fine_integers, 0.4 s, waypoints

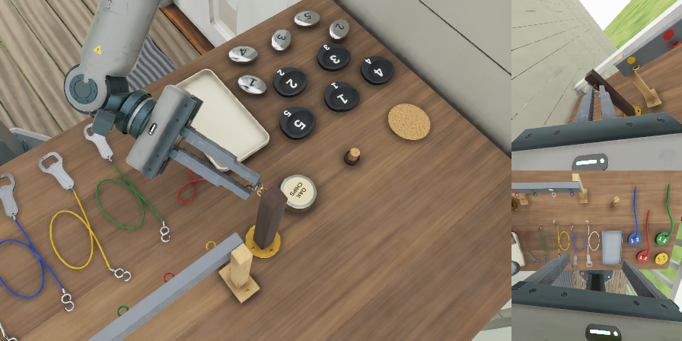R 517 73 1218, 0 0 -100, 0 -100 0, 128. L 602 555 1041, 84 51 -17, 33 -74 -58, 14. Camera 805 421 1594, -35 25 -90, 48 87 6
51744,7321,121798,31410,-16,-23,12800,60172,55467,104127,-19686,899,-13844,1447

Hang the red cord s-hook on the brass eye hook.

51737,7324,121804,31413,-16,-6,12800,60169,55489,104113,-19682,903,-13847,2947
